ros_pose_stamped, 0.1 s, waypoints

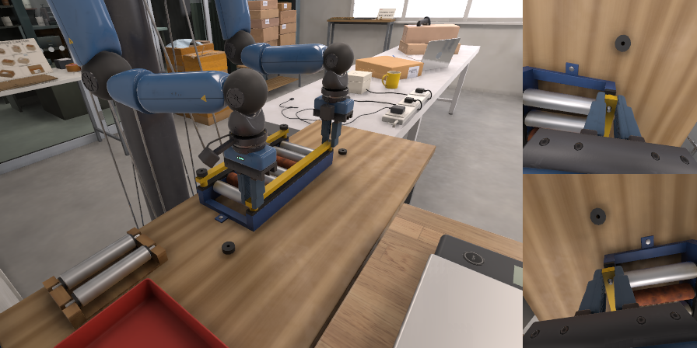R 442 -131 78, 0 0 -100, -100 2 0, 18. L 449 215 78, 0 0 -100, 100 -2 0, 18. Base. Camera 766 -497 435, -54 66 -52, 79 61 -4
right_pose: {position: {x: 0.4424, y: -0.1309, z: 0.0782}, orientation: {x: 0.701, y: -0.713, z: -0.002, w: 0.001}}
right_gripper: {position: 0.0177}
left_pose: {position: {x: 0.4490, y: 0.2152, z: 0.0776}, orientation: {x: 0.714, y: 0.700, z: -0.001, w: 0.000}}
left_gripper: {position: 0.0177}
base: {forward: 0.0000, left: 0.0000, turn_left: 0.000}

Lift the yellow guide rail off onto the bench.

right_pose: {position: {x: 0.4444, y: -0.1318, z: 0.1019}, orientation: {x: 0.702, y: -0.712, z: -0.001, w: -0.001}}
right_gripper: {position: 0.0105}
left_pose: {position: {x: 0.4501, y: 0.2148, z: 0.1023}, orientation: {x: 0.709, y: 0.705, z: -0.002, w: 0.002}}
left_gripper: {position: 0.0103}
base: {forward: -0.0001, left: 0.0000, turn_left: 0.001}
